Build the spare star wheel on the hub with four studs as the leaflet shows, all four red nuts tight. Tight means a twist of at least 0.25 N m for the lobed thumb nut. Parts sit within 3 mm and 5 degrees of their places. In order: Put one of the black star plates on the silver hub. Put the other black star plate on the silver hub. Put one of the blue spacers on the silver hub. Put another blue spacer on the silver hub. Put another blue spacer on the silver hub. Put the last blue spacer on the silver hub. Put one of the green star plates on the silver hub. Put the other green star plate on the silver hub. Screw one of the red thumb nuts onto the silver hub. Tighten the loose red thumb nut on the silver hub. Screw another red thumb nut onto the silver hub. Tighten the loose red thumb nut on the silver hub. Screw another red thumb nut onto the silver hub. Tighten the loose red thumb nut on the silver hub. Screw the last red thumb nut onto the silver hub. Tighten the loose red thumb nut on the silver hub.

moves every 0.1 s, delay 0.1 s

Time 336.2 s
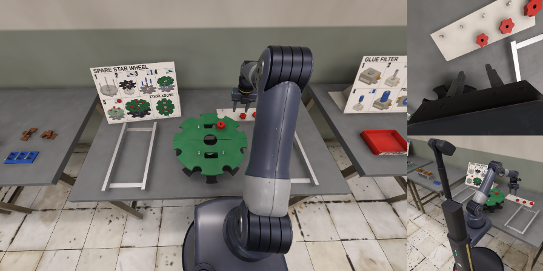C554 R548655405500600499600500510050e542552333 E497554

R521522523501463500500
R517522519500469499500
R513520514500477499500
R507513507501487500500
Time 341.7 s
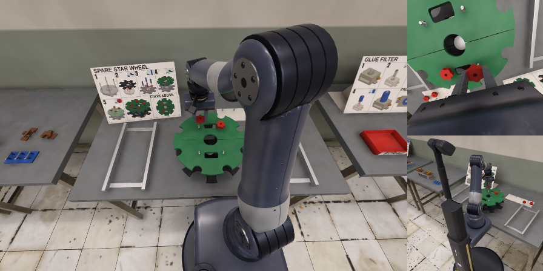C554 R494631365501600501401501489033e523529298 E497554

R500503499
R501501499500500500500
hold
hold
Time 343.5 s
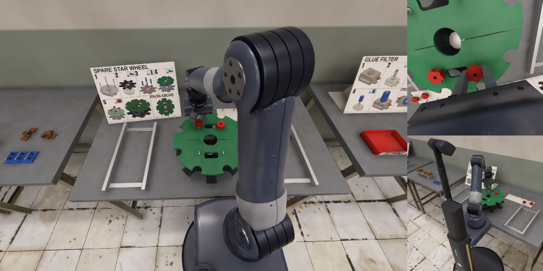C554 R493638367500600500401500486033e521532303 E497554

R501505499
hold
hold
hold
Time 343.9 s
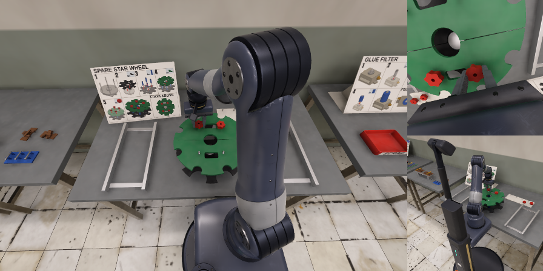C554 R493640367500600500401500486033e520532304 E497554

R501502499
R501504499500504500500
R501503500500523500500
R501501500500543500500
R501501500500552500500
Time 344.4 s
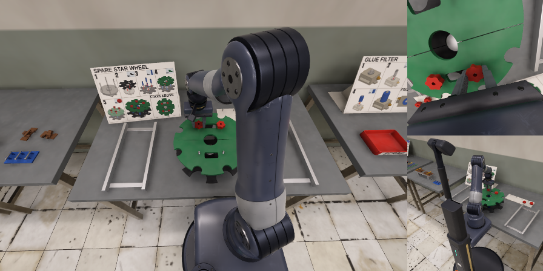C554 R493641367500600501400500509033e520532305 E497554

R501502499500554500500
R502502499500555500500
R502502499500555500500
R502502499500554500500
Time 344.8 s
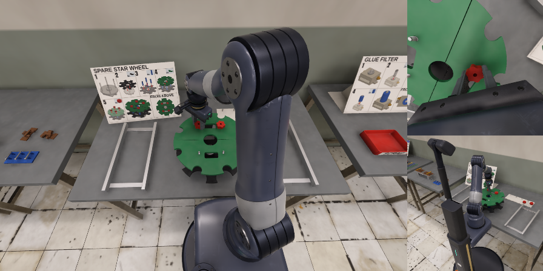C554 R493641367500600501439500579033e520532305 E497554

R501502499500554500500
R501502500500554500500
R502502500500555500500
R502502500500555500500
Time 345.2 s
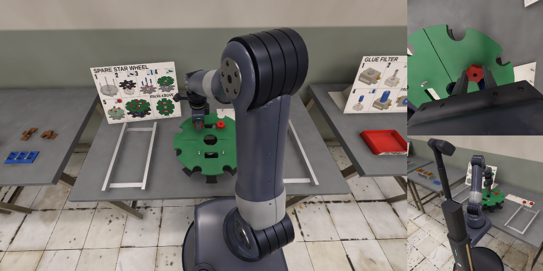C554 R493641367500600500516500599033e520533305 E497554

R502502499500554500500
R501502499500555500500
R501502499500555500500
R501502499500555500500
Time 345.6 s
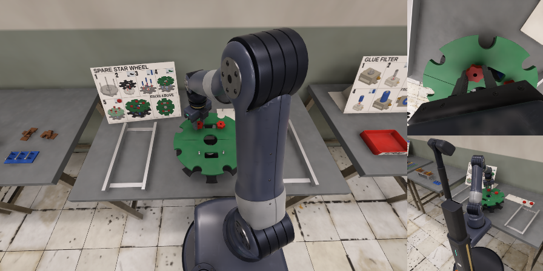C554 R493641367500600500577500564033e520533305 E497554

R502502499500555500500
R502502500501555500500
R502502500500554499500
R502502499500555499500
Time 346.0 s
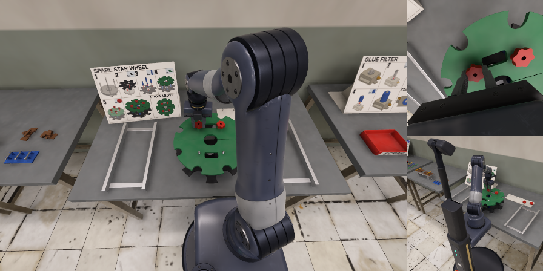C554 R493641367500600500597500476033e520533305 E497554

R501502499501554499500
R501502499500554499500
R502502499500555500500
R502502500500555499500
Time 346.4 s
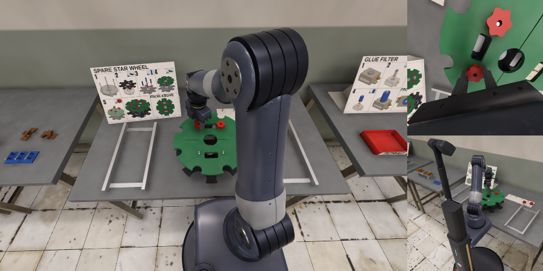C554 R493641367500600500558500418033e520533305 E497554

R502502500500554499500
R501502500500554500500
R501502500500555499500
R501502500500555499500
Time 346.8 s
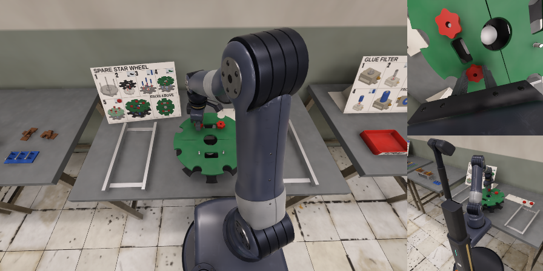C554 R493641367500600500470500405033e520533305 E497554

R501502500500551500500
R502502500500532500500
R502502500500512499500
hold
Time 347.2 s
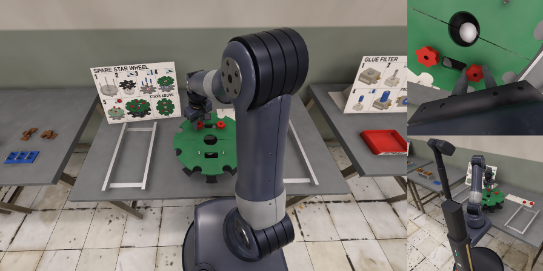C554 R493641367500600500422500438033e520533305 E497554

hold
R501502500500500500510
hold
hold
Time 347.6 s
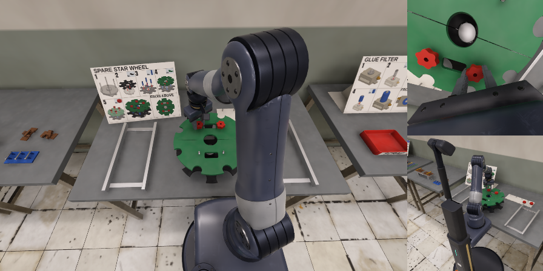C554 R493641367499600500422500438034e520533305 E497554

R501500499
R501499499500497500500
R501499499500478500500
R501499499500458500500
